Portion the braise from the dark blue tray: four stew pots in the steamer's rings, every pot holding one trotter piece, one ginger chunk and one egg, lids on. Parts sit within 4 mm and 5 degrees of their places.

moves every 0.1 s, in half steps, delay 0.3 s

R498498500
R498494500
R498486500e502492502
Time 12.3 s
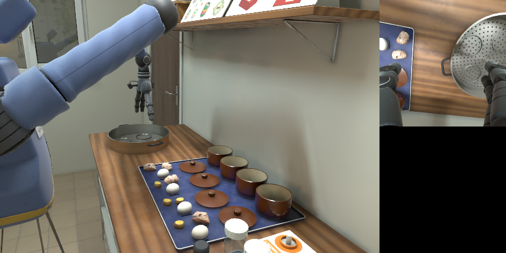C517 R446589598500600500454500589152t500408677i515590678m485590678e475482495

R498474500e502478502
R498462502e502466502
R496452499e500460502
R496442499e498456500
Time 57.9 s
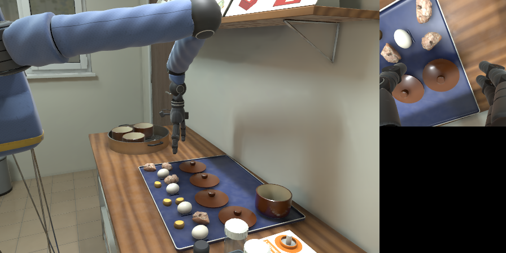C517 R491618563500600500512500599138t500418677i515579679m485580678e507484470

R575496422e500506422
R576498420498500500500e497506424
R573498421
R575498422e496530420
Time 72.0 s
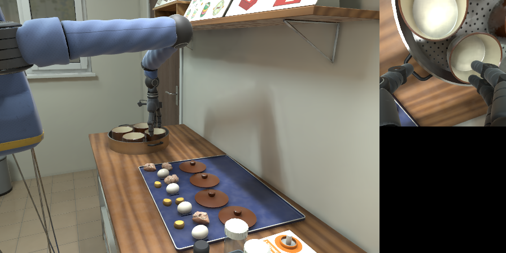C517 R454619624501600505512495599106t500433677i515561678m485562678e489492526

R503504395504498501500t500509500i500488500m500488500
R503508396504498499500t500509500i500489500m500490500
R505512397504500499500t500508500i500495500m500495500
R503516396504500501500t500511500i500496500m500496500e530516394
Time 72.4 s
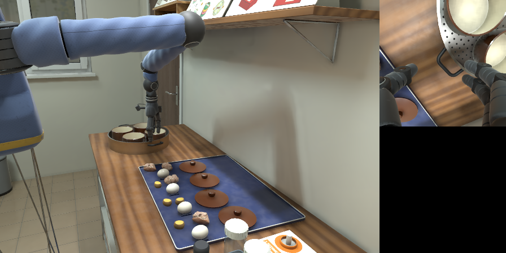C517 R455620602501600510512490599085t500441677i515549678m485548678e499491506

R505520397506500501500t500511500e524518395
R505522399506500499500t500504499i500495499m500494499
R504522403504498499500t500503500i500499500m500499500
R503520417504498501500t500503500
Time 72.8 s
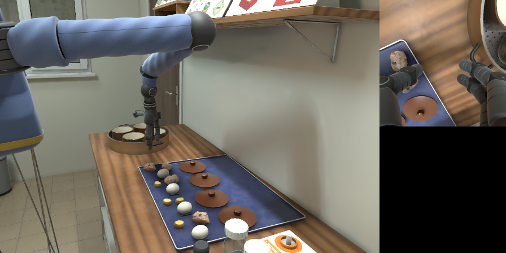C517 R456622580502599514511486598065t500452677i515540678m485540678e506493484

R502516433502500500500t500503500
R497510463i500501500
R496502489500500500500e501500486
hold
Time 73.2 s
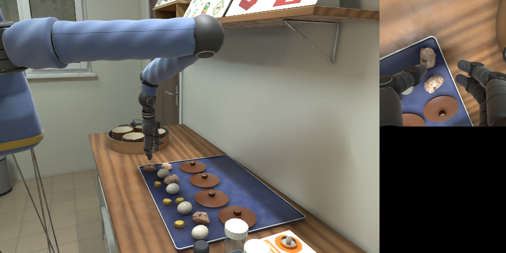C517 R458627560502598518510482598056t500458677i515537678m485537678e509498463

R498496502
R496502497t500501500
R493516496500502500500
R484536497500506500500
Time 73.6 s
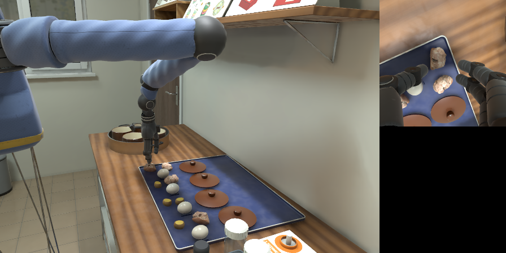C517 R458629555502598519510481598055t500460677i515538678m485537678e510498458

R484550499
R488552500500504498500e501536513
R494542499
R496526499
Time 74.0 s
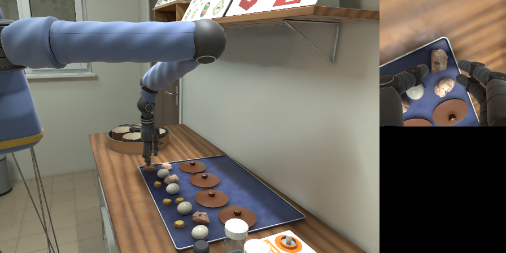C517 R457633555502598519512481597054t500461677i515538678m485537678e510502459

R498512500
hold
hold
Rt500504500i500495500m500495500
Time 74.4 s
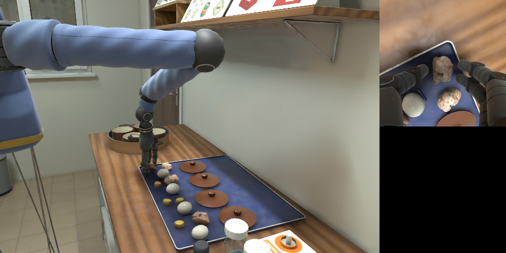C517 R456642555503598518514481597054t500461677i515538678m485538678e510508462

Rt500512500i500488500m500488500
Ri500488500m500487500
Rt500512500i500487500m500487500
R496498499t500511500i500487500m500488500
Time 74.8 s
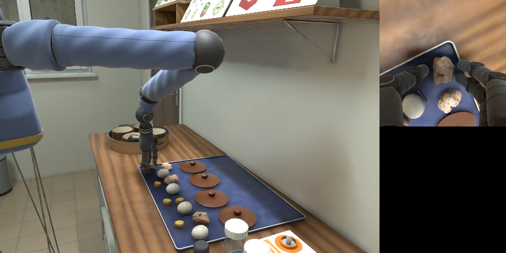C517 R456642554503598518514482597050t500463677i515536678m485536678e510508462

Rt500504499i500497499m500497499
Rt500508496i500495497m500494497
Rt500512495i500492496m500492496
R498494500
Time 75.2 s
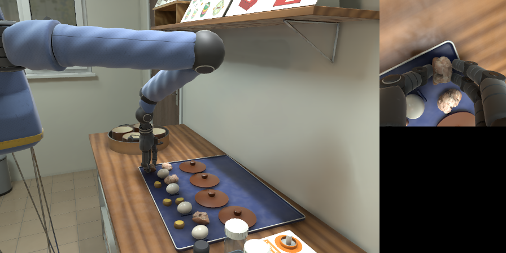C517 R456642555503598519514481597031t500472678i515526680m485526680e510508462

R498472502t500513496i500490497m500489497
R496446501
R494418507500498500500e500450492
R495404515498494498500e498438502
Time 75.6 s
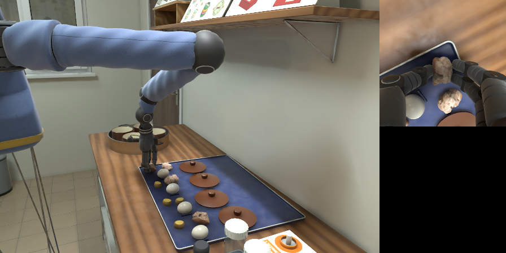C517 R456642554503598519514481597031t500473676i515527678m485526678e510508461

R491416533497482495500e495440525
R489438551497470493500e492452547
R486460567495462493500e490466569
R485476574495460493500e488478579
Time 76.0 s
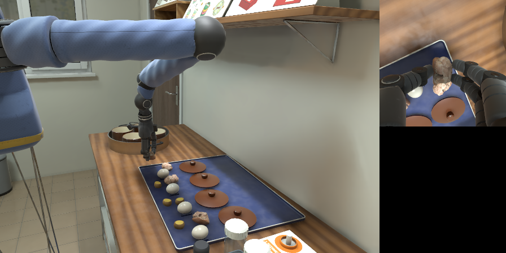C517 R455626556503598519510481598030t500473676i515526678m485526678e509498461

R482492576496462491500e488488579
R482492576498462491500e484488578
R483494574498462491500
R483494574498462491500
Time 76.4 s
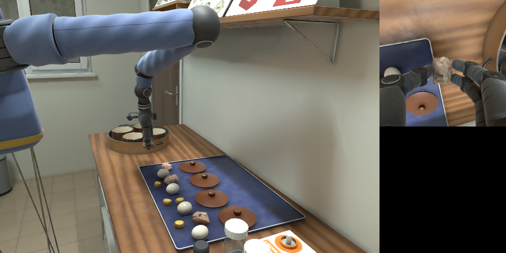C517 R453619570503599517483484597030t500473676i515526678m485526678e507490475

R480496576498462491500
R482496578498462491500e474494576
R482496576498462491500e473490572
R482496576498462491500e471490570
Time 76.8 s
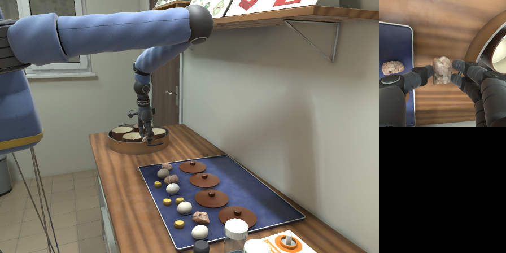C517 R450618586505599516456488589030t500473676i515526678m485526678e503488492

R482496576500462492500e470492565
R482496576500462492500
R482496576498462491500
R482496576498462491500
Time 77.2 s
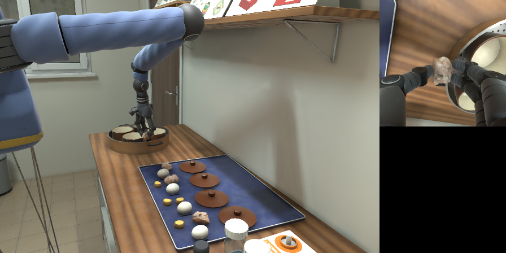C517 R446618603506599515432493573030t500473676i515526678m485526678e497485509

R482496576498462489500
R483496574498462489500e458494565
R482496576498462491500e456492562
R482496576500462492500e455492560
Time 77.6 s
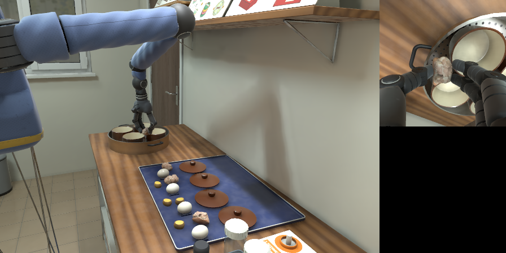C517 R443618619507599515414498551030t500473676i515526678m485526678e489484524

R482496576500462492500e453494560
R482494576498462491500e451498559
R484496576498462491500e449496557
R482496576498462491500
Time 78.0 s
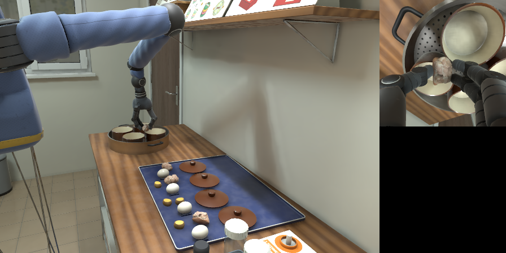C517 R440618635509598515403505525030t500473676i515526678m485526678e479482537

R480494576500462492500
R481496574500462490500
R483498574498462489500
R482498578498462491500
